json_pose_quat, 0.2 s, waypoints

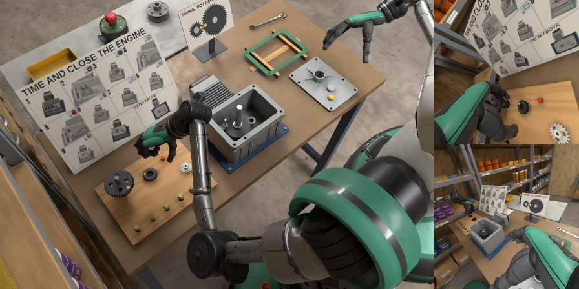R 370 -306 1128, -30 64 -71, 91 42 0, 96, tips 15 -12 123, 21 106 124, 4 106 125, -13 107 122, -28 104 102. L 495 282 1000, -17 24 -95, -82 -58 0, 54, tips 15 -14 124, 23 -84 126, 6 -83 125, -10 -40 66, -21 -39 59. Base. Camera 5 471 1926, 39 -32 -87, -63 -78 0
{"right": {"position": [0.370, -0.306, 1.128], "rotation": [0.324, -0.498, -0.778, -0.205], "gripper": 0.096, "thumb": [0.015, -0.012, 0.123], "index": [0.021, 0.106, 0.124], "middle": [0.004, 0.106, 0.125], "ring": [-0.013, 0.107, 0.122], "little": [-0.028, 0.104, 0.102]}, "left": {"position": [0.495, 0.282, 1.000], "rotation": [0.069, -0.878, 0.454, 0.134], "gripper": 0.054, "thumb": [0.015, -0.014, 0.124], "index": [0.023, -0.084, 0.126], "middle": [0.006, -0.083, 0.125], "ring": [-0.010, -0.040, 0.066], "little": [-0.021, -0.039, 0.059]}, "base": [0.000, 0.000, 0.000]}

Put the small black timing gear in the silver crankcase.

{"left": {"position": [0.496, 0.286, 0.994], "rotation": [0.050, -0.915, 0.381, 0.123], "gripper": 0.055, "thumb": [0.015, -0.012, 0.124], "index": [0.023, -0.082, 0.126], "middle": [0.006, -0.082, 0.125], "ring": [-0.011, -0.040, 0.066], "little": [-0.022, -0.039, 0.060]}}
